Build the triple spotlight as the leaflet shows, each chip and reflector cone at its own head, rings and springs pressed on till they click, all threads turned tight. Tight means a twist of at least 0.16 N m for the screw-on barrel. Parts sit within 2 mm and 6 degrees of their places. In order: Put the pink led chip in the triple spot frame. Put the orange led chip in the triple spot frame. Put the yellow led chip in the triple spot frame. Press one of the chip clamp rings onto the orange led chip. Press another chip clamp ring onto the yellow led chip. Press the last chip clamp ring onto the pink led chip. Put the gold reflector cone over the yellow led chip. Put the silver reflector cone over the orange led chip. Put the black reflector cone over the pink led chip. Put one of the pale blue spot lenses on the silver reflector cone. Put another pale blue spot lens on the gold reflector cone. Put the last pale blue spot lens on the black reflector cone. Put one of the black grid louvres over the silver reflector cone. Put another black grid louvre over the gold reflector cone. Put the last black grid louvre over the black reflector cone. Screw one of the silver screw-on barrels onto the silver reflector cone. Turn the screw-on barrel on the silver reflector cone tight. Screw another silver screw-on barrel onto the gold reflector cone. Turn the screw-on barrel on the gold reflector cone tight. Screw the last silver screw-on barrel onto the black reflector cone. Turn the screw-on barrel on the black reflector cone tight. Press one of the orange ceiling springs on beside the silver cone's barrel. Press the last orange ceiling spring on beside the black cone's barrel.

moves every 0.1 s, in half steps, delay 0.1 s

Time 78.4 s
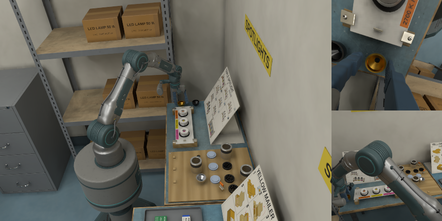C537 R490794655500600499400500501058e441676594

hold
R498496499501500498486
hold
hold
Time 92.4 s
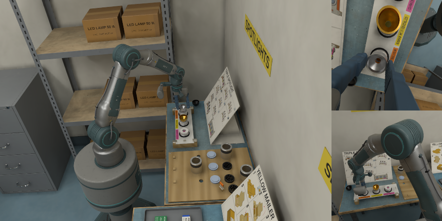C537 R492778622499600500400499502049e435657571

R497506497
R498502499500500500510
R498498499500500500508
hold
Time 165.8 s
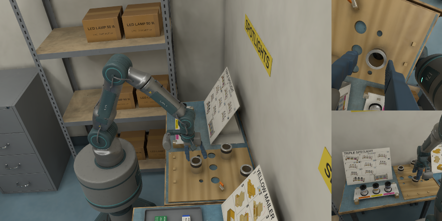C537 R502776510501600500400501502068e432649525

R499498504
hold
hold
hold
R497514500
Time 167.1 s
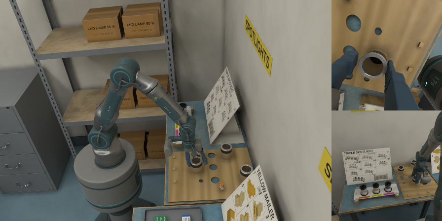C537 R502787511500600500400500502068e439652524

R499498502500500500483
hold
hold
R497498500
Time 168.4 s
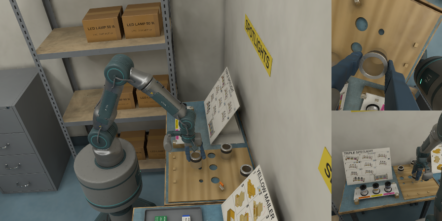C537 R502775511500600500400500494059e433649525

R497404552500458500500
R498430576500452500500
R498454596502448501500
R496478610502444501500
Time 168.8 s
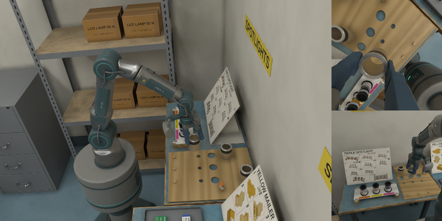C537 R502758524500600499407500463059e422645531

R497492613502442501500
R495500614503440500500
R497500616503440500500
R498498614503438500500
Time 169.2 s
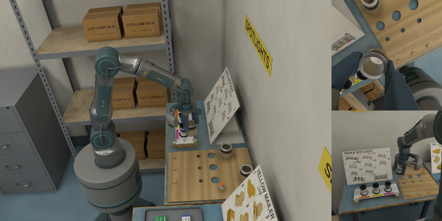C537 R502756547499600499430499428059e420645536

R497500613503438500500
R497500613503440500500
R495500614503442500500
R495500614502442501500
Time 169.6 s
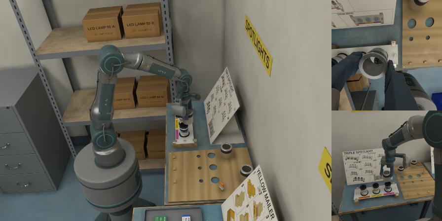C537 R501756571500600499467499405059e422646543

R497500613503446500500
R498500614503450500500
R498498611503454500500
R496500607502462501500
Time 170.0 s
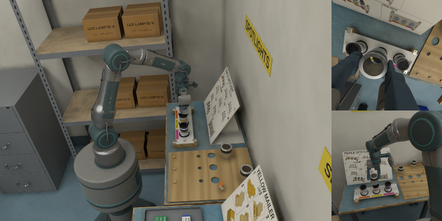C537 R501756594500600499505499400059e427648552

R496504597503470500500
R498510573503480500500
R498510547503490500500
R500506523503496500500
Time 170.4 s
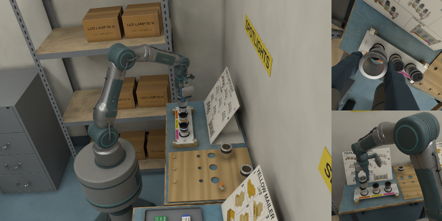C537 R500758612500600499524499403059e431652561

hold
hold
hold
hold
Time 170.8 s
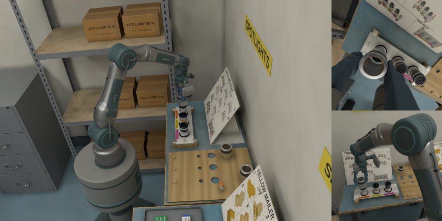C537 R500759614500600499525500403059e432653563

hold
R498498496
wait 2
R498496496
hold
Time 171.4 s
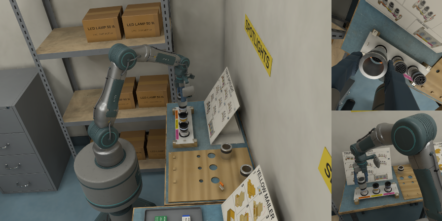C537 R500759614500600499525500403059e432653563

hold
R498504499
R497510500
R497514500
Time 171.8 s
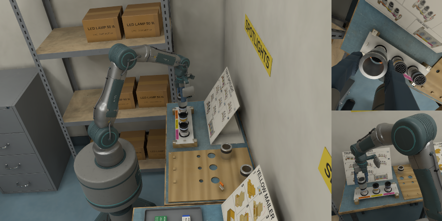C537 R500760614500600499525500403059e432653563

R497516500
R498526499
R497536497
R497544497
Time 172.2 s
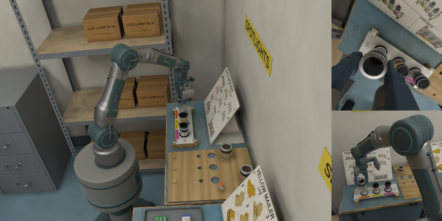C537 R500765614500600499525499403059e434654564

R497546497
R498540499
R498528499
R497516497
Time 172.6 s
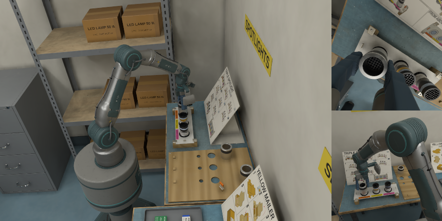C537 R500774614500600499525499403059e437657567

R497508497500504500500
R493502497500526500500
R487498497500552500500
R478498498500582500500
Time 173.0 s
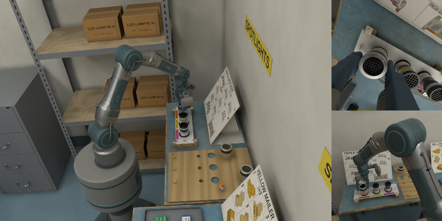C537 R499776614500600500513500401059e438657567

R475498503500602500500
R474500507500612500500
R474500513500614500500
R479500517500614500500
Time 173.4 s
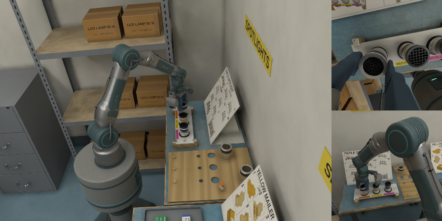C537 R494776615500600500444500417059e435656567

R484498520502614501500
R488498524502614501500
R493498525502614501500
R500498526502614501500
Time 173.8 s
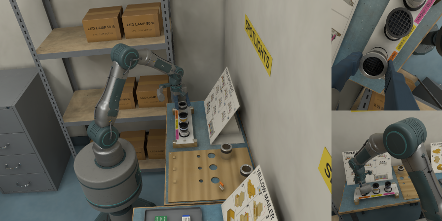C537 R491776621500600500401500485059e434656569

R504500524501614498500
R510498523501614498500
R515498520501614498500
R519498515501614498500
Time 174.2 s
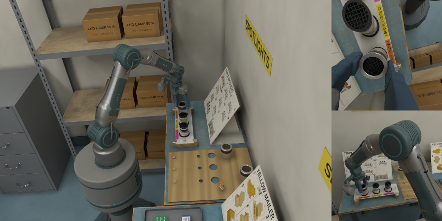C537 R493776626500600501422500562059e435658572

R522498510500614497500
R526498506500614497500
R526500500498614499500
R528498494498614499500
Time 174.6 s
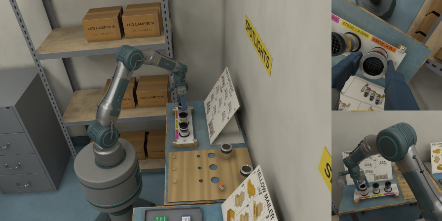C537 R498776629500600501493499600059e438660574

R524498489497614497500
R523498485497614497500
R519498479496614499500
R514498476496614499500
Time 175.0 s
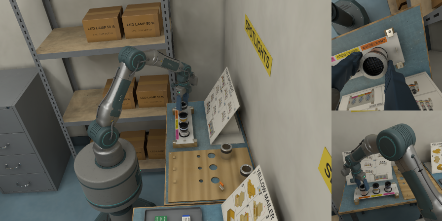C537 R504777627501600501568499573059e441662574

R510498472496610499500
R504498475496594502500
R501498480496570502500
R499498489496540502500
